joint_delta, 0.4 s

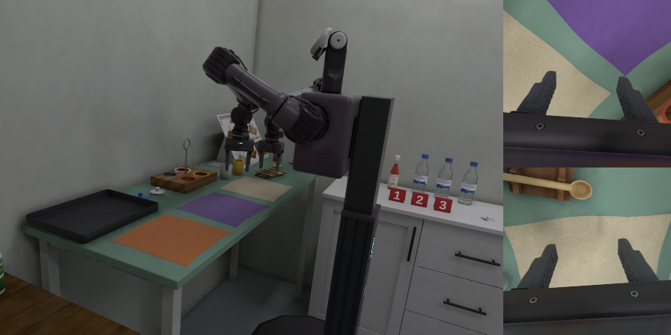R joints 129 61 -133 134 -72 8 68, 348 -245 74, 0 0 -100, -100 0 0, 70. L joints 122 15 -113 115 -65 22 134, 382 16 115, 0 1 -100, 82 58 1, 70. Torso joints 711. Base. Camera -253 1296 489, 40 -88 -25, -90 -43 8

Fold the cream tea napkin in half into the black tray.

R473492492490517475497494 L487452502497522484406494 B500500500
